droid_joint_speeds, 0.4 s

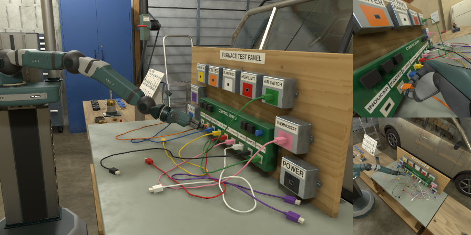R joints -56 83 41 -13 72, 520 747 63, -9 89 -45, 99 11 2, 5, tips 16 33 124, 16 60 126, 6 45 62. Torso joints 658. Base. Camera 1623 284 395, -92 30 -24, 31 95 0

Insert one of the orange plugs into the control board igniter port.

[-0.01, -0.02, 0.03, -0.02, 0.00, 1.00, 0.000, 0.003, -0.002, 0.001, -0.001, -0.002, 0.000, 0.000, 0.000, 0.000, 0.000, 0.000, 0.000]
